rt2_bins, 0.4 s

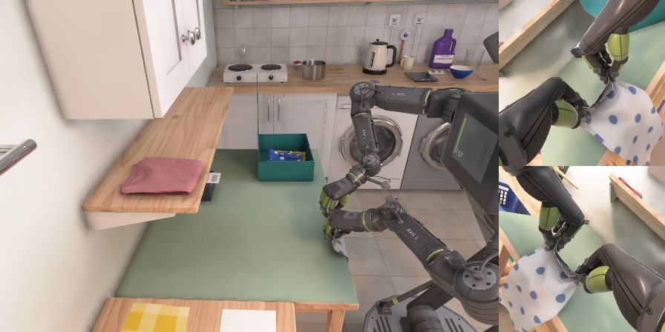R 458 -49 894, 29 16 -94, 82 46 33, 0, tips 15 40 124, 21 51 126, 4 48 126, -12 47 122, -27 49 109. L 463 42 890, 27 -15 -95, -83 46 -31, 0, tips 16 -36 125, 22 -49 125, 5 -45 125, -13 -47 122, -28 -49 109. Base. Camera 667 852 1625, 6 -86 -51, -100 -5 -3

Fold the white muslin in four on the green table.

0 151 128 129 128 130 126 255 128 128 128 128 128 128 128 128 128 128 128 128 128 128 128 151 128 128 128 129 126 255 128 128 128 128 128 128 128 128 128 128 128 128 128 128 128 128 128 128
